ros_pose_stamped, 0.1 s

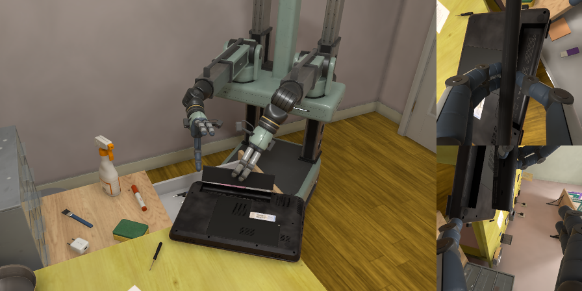R 828 54 366, 77 60 -21, 6 26 96, 126, tips 0 -75 146, 12 74 146, -12 74 146. L 848 182 335, 57 -28 -77, -80 -39 -45, 12, tips 0 14 144, 12 -15 146, -12 -16 146. Camera 1652 529 1000, -74 -38 -55, -46 89 1
right_pose: {position: {x: 0.8283, y: 0.0544, z: 0.3656}, orientation: {x: 0.282, y: 0.725, z: 0.538, w: 0.325}}
right_gripper: {position: 0.1261}
right_thumb: {thumb_x: 0.0000, thumb_y: -0.0754, thumb_z: 0.1455}
right_index: {index_x: 0.0115, index_y: 0.0738, index_z: 0.1463}
right_middle: {middle_x: -0.0115, middle_y: 0.0741, middle_z: 0.1464}
left_pose: {position: {x: 0.8476, y: 0.1821, z: 0.3353}, orientation: {x: -0.766, y: 0.547, z: -0.333, w: 0.057}}
left_gripper: {position: 0.0125}
left_thumb: {thumb_x: 0.0000, thumb_y: 0.0141, thumb_z: 0.1441}
left_index: {index_x: 0.0115, index_y: -0.0152, index_z: 0.1464}
left_middle: {middle_x: -0.0115, middle_y: -0.0158, middle_z: 0.1462}

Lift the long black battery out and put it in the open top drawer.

right_pose: {position: {x: 0.8250, y: 0.0474, z: 0.3663}, orientation: {x: 0.282, y: 0.725, z: 0.538, w: 0.325}}
right_thumb: {thumb_x: 0.0000, thumb_y: -0.0753, thumb_z: 0.1456}
right_index: {index_x: 0.0115, index_y: 0.0740, index_z: 0.1462}
right_middle: {middle_x: -0.0115, middle_y: 0.0742, middle_z: 0.1463}
left_pose: {position: {x: 0.8458, y: 0.1895, z: 0.3553}, orientation: {x: -0.766, y: 0.547, z: -0.333, w: 0.056}}
left_gripper: {position: 0.0000}
left_thumb: {thumb_x: 0.0000, thumb_y: -0.0199, thumb_z: 0.1214}
left_index: {index_x: 0.0115, index_y: 0.0157, index_z: 0.1304}
left_middle: {middle_x: -0.0115, middle_y: 0.0135, middle_z: 0.1306}
